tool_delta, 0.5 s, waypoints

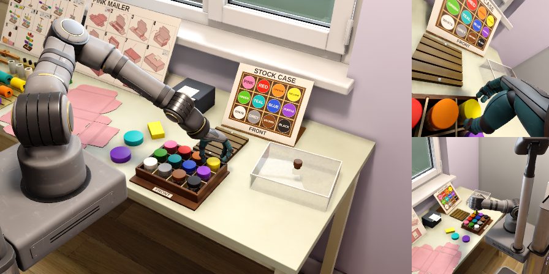R 40 830 1058, -2 100 -1, 96 2 28, 43, tips 12 11 104, 18 66 105, 3 67 106. Base. Camera 894, 1 58 81, 100 -2 0

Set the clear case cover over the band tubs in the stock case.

R459601454499500514501t500500500i500502500m500501500 B500500500
